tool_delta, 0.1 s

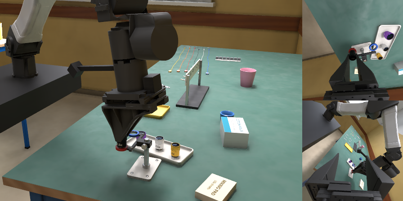R -269 124 466, 33 16 93, 71 -69 -13, 75. L -52 272 544, 15 99 -8, 46 0 89, 19. Camera 360, 1 35 94, 100 -2 0

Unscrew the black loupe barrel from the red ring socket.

R500500500 L500499500491500451498
